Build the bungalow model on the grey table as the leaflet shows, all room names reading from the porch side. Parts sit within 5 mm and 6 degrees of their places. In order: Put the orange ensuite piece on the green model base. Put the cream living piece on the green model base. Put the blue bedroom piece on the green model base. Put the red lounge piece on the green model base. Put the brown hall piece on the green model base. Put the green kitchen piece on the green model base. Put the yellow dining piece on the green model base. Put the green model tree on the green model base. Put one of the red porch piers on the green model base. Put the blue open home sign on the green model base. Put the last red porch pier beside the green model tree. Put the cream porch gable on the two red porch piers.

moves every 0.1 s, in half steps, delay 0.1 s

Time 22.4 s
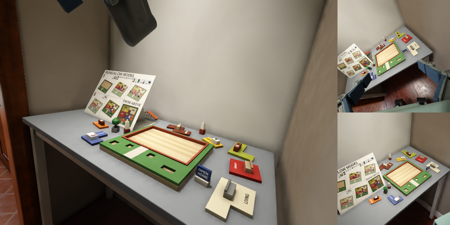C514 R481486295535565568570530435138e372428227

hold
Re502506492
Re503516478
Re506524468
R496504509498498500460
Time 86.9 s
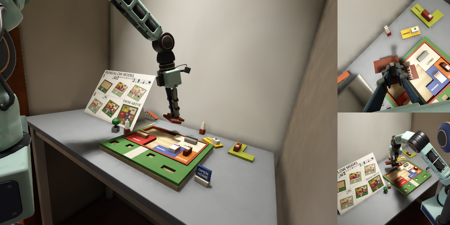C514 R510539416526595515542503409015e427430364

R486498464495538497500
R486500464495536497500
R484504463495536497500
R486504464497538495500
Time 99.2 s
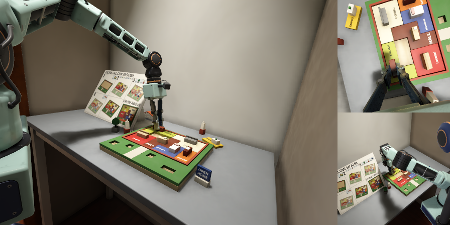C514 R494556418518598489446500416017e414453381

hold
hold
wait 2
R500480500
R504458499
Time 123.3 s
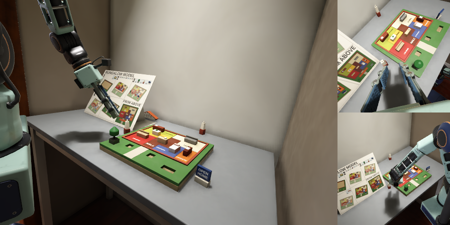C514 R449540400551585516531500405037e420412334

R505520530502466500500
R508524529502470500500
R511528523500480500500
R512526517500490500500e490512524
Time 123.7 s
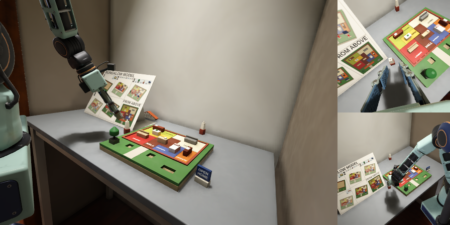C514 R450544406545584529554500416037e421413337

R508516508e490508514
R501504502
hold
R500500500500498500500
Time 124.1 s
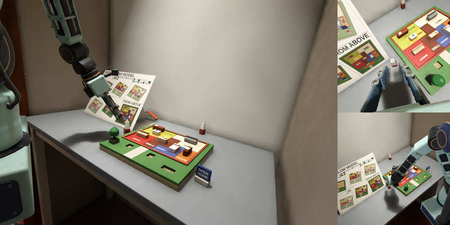C514 R452548409544584531557500418037e420415340

hold
hold
R509514506
R518530512501500502500
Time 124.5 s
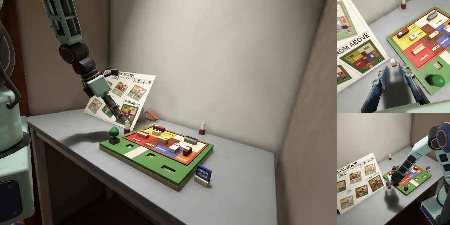C514 R452548409544584531558500419037e420414340

R523540516
R521540515
R518536512
R514528510
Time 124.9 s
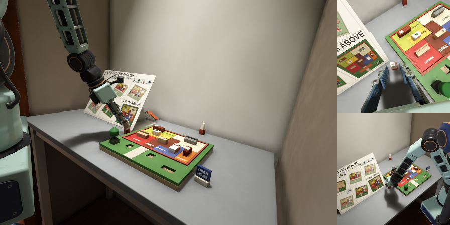C514 R456555412543585531558501419037e419419349

R507514506
hold
hold
R500498500500500500463
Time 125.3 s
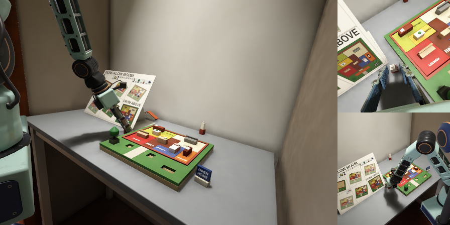C514 R458559413543585531558501419037e418422353

hold
R500500500
hold
hold
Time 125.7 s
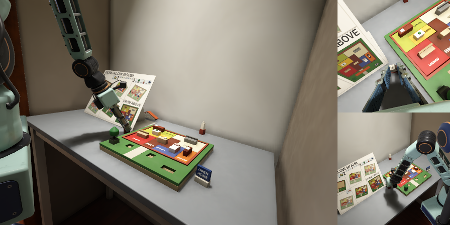C514 R458559413543585531558501419021e418422353

hold
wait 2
R500480498
R503458497500502500500
R512436486500510500500
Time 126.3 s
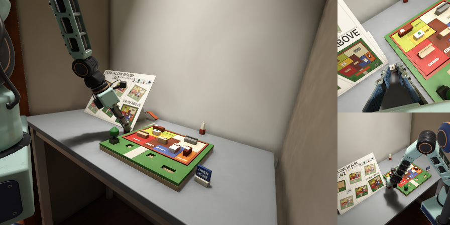C514 R458558413543585532558501419021e419421351

R519426474500518500500
R526434459498528500500
R533452448498536500500
R535468447498538500500
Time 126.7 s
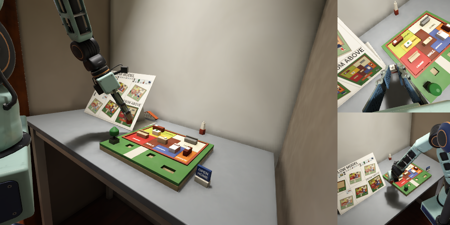C514 R462543407546585526547501412021e424413337

R535478447500538498500
R535486447500538498500
R535492447498538500500
R536496445498538500500
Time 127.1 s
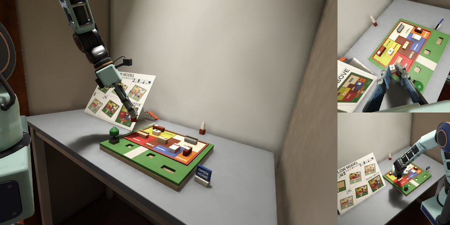C514 R469538396552585512521501402021e426411332

R536498445500538500500
R535500447500536500500
R533504446498536500500
R534508444498538500500
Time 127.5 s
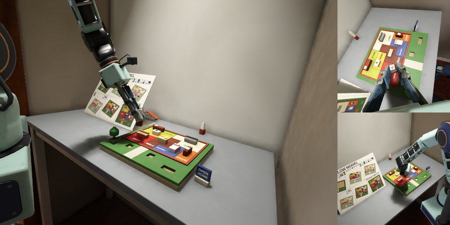C514 R477537384553585497493501400021e428411331

R533510446500538500500
R535514447500538500500
R533522448498536500500
R530534452498532500500e507516541
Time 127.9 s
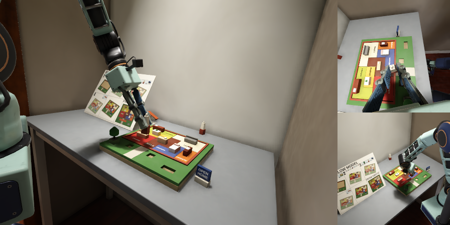C514 R485539372549585482465501407021e430412333

R526544459500528498500
R516544475500518498500
R507536487500508500500
R501520496
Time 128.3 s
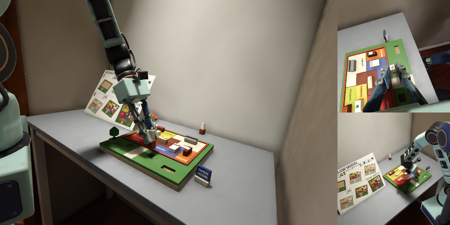C514 R490548363545585471446500416021e432416343

hold
hold
hold
R500500500
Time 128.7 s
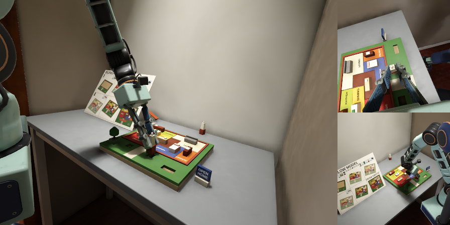C514 R490551363545585471445500416021e432417345

R500504500
R500510500502500500500
R500510500
R500508500
R500508500
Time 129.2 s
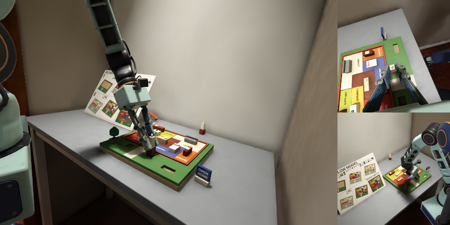C514 R490552363544585472445501416021e432417346

R500510500
R500510500
R500508500
R500508500
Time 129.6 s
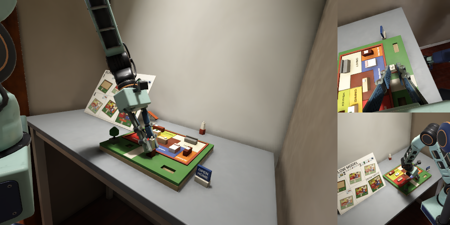C514 R490554363545585472445501416021e433419348

R500508500500500500510
R500504500500500500509
hold
hold
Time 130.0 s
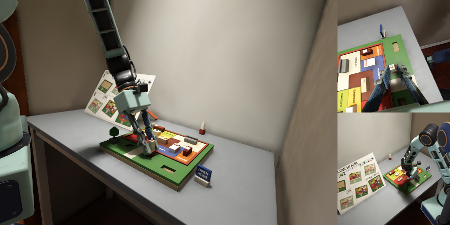C514 R490556363544585472445501416030e433419350

hold
hold
R490484506
R481464512
R471444518
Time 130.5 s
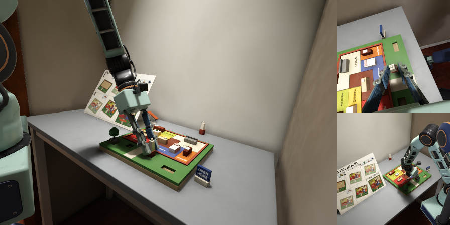C514 R490554363544585472445501416030e432419348

R473430520500502500494
R503428505498504501500
R541436483498506501500
R574458466500510500500
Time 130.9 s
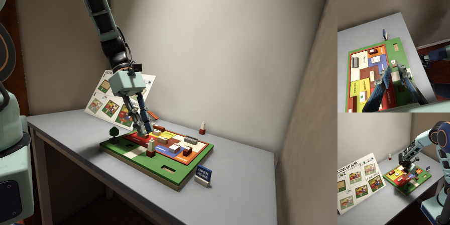C514 R486540366544585471445501417024e431413336

R586480457500510500500
R592498452498508500500
R590506452499508498500
R587516453499508498500
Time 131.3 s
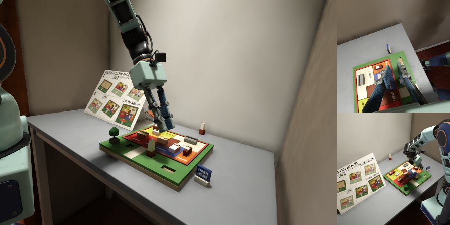C514 R503535358541585468439500421024e436412333

R583528454499506498500
R571544459500504498500
R553550469500502498500e534528547
R534546479
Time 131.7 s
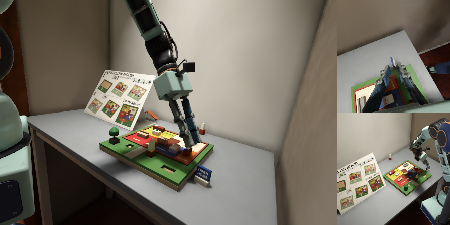C514 R521541348540585466435500424024e445416339

R517536490
R505520495
R500506500500500500500
hold
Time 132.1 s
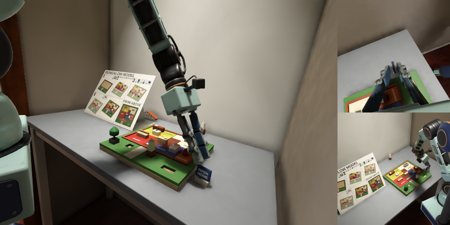C514 R526549345540585465435500424024e449420346

R500500500
R500504500
R504514499502500500500
R507524498
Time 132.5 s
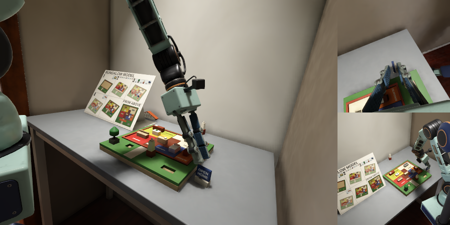C514 R526549345540585465435500424024e449420346

R509532496
R507534496
R506530493
R505522495
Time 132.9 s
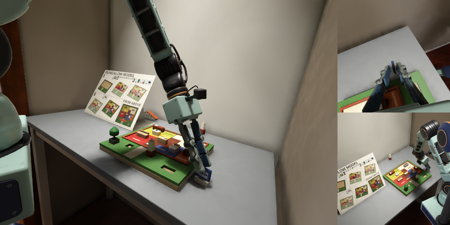C514 R528555344540585466435500424024e453424351

R502512499
hold
hold
R500500500500500500476
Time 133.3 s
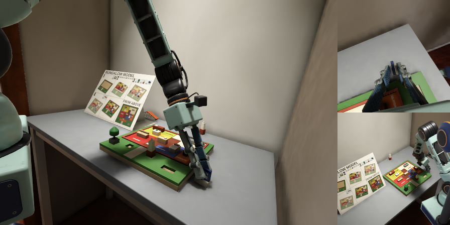C514 R528558343540585466435500424024e454426353

hold
hold
hold
hold
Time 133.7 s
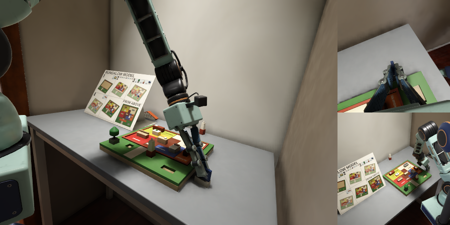C514 R528558344540585466435500424007e454426353

hold
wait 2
R500482500
R496462501500498500500
R479446501500496500500
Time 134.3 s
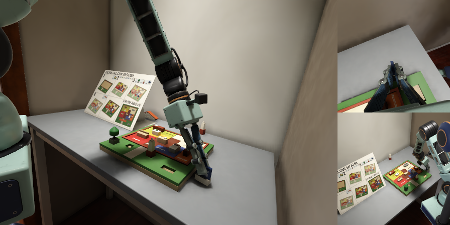C514 R528556344540585466435500424007e453425352

R462440505500494500500
R438456510500492500500
R421478512498488500500
R419500511498488500500
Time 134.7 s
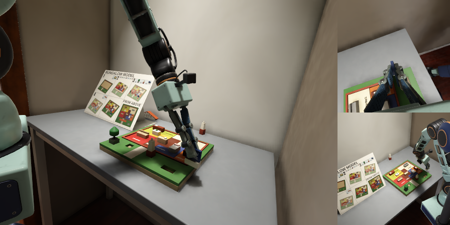C514 R518545345542585469439501420007e445416341

R430514510498490501500
R453524507500494502500
R476526505500496502500
R489518502
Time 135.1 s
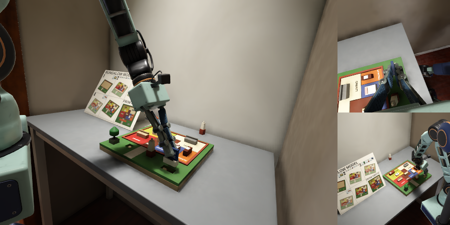C514 R505548347545585471445500416007e437414339

hold
R500500500
hold
hold
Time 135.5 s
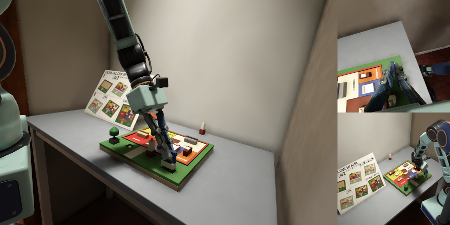C514 R504550347544585471446500416007e438415340

R500504500
R500510500
R500512500502502500500
R500510500
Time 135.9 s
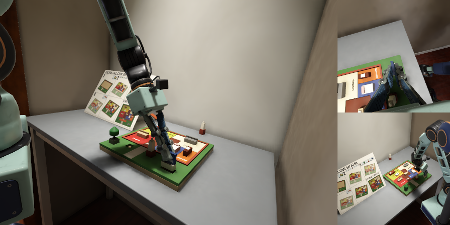C514 R504551347544585471445500416007e438415342

R500508498
R500508500
R500508500
R500510500
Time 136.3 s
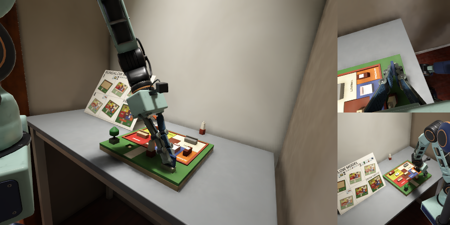C514 R504553347544585471445500417007e438416343

R500508500
R500508500500500500510
R500506500500500500509
R500504500
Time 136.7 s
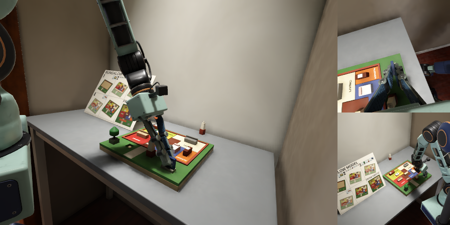C514 R504555347544585471445500417010e438417345

hold
hold
hold
R495480503
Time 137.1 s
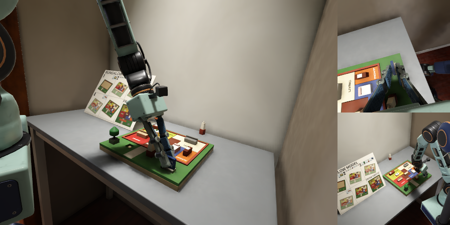C514 R504555347544585471445500417016e438418346

R492460508500498500500
R496444526500490500500
R503442546498482500522
R518458562499474498500
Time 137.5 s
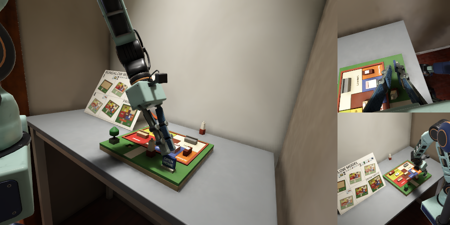C514 R503546351545585474449501414016e437413338

R530480571499466498500
R538492575498464500500
R537496577500464500500e503510523
R538498575500462498500
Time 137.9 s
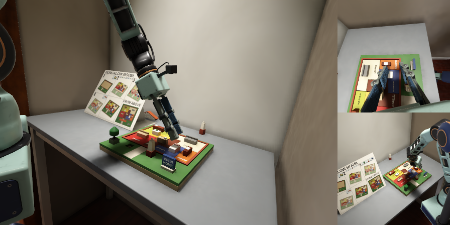C514 R510541366551585485472500404038e437413336

R536500574500462498500
R538500573500464498500
R538500575502462499500
R538500575502462499500
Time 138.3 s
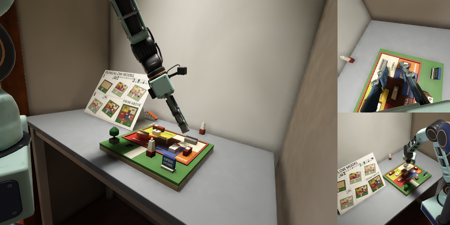C514 R518541383554584499499500400038e439416341

R538500575500462498500
R538500575500462498500
R536500574502462499500
R538502575502462499500
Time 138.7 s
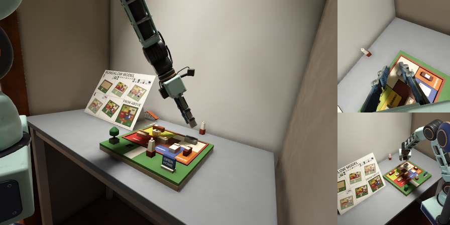C514 R526541399553583515528500404038e446419345

R537504577502462499500
R541508578502464499500
R543512578502464499500
R542520574502466500500
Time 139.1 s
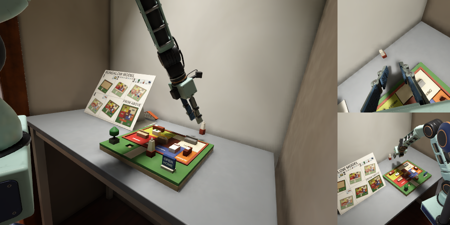C514 R534542416548583529553500415038e458423346

R540524565502472500500
R530526546502482499500
R518524529502490499500
R507514514
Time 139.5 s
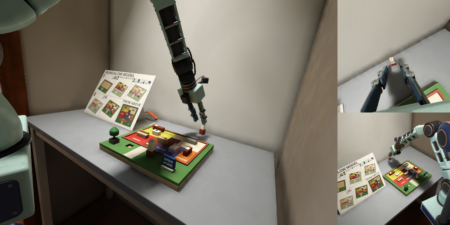C514 R542547429542582538567500426038e474433346

hold
hold
R500500500
R502502500
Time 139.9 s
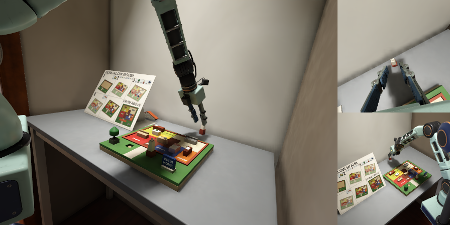C514 R543548430542582539568500426038e476434347

R509514506
R515528514502500500500
R520540519
R520540519
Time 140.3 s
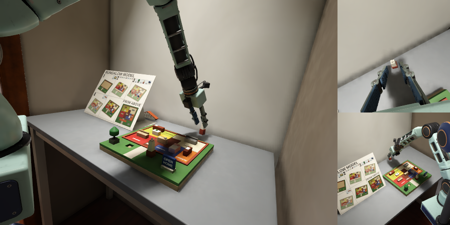C514 R545553432542582539568501426038e478437349

R517534516
R514526512
R509514506
hold
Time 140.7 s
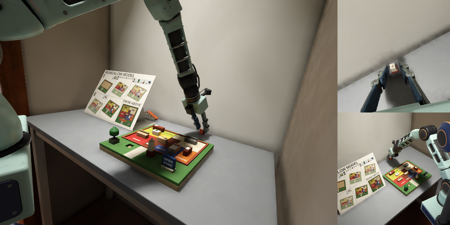C514 R549559435542582539568501426038e481444353

hold
R498498500500498500462
hold
hold
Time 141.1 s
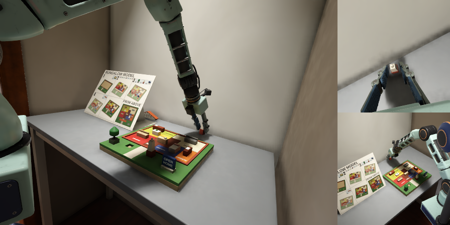C514 R549559435541582540568501427033e482445353

hold
hold
hold
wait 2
R500480500501502502500
